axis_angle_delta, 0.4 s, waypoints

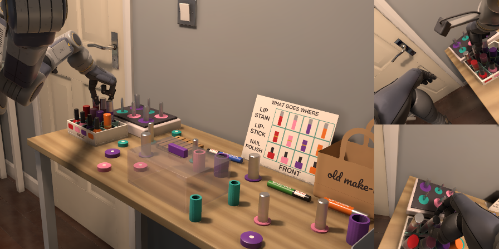R 506 192 110, 6 16 -99, 94 -34 1, 13, tips 15 27 124, 15 67 125, 7 44 65, -10 41 57, -22 41 51. L 382 379 192, 0 0 -100, -100 0 0, 96, tips 15 12 123, 21 -106 124, 4 -106 125, -13 -107 122, -28 -104 102. Base. Camera -341 -1016 539, 68 65 -33, 70 -72 2

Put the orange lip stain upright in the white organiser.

right position: 0.0 -1.8 5.7; gripper: 1.6; thumb: 0.0 -0.2 0.0; index: 0.0 0.0 0.0; middle: -0.1 -0.1 0.8; ring: 0.0 -0.1 0.6; little: 0.2 -0.2 0.7
left position: 0.0 0.0 0.0
